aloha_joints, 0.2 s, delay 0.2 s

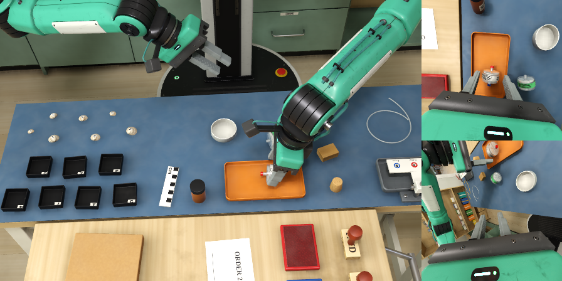R joints 62 42 -60 117 -90 60 -108, 529 -32 171, 10 76 -64, -8 -64 -76, 28. L joints 81 21 -88 66 94 -77 127, 717 72 45, -3 -24 -97, -99 12 1, 55. Torso joints 576. Camera 1280 -29 948, -58 -3 -81, 2 100 -5
[1.418, 0.360, -1.532, 1.154, 1.643, -1.348, 2.217, 0.50, 1.080, 0.738, -1.047, 2.036, -1.577, 1.042, -1.889, 0.25, 0.576]

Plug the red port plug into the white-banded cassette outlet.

[1.511, 0.422, -1.511, 1.281, 1.693, -1.425, 2.296, 0.50, 1.078, 0.738, -1.048, 2.035, -1.578, 1.041, -1.891, 0.25, 0.577]
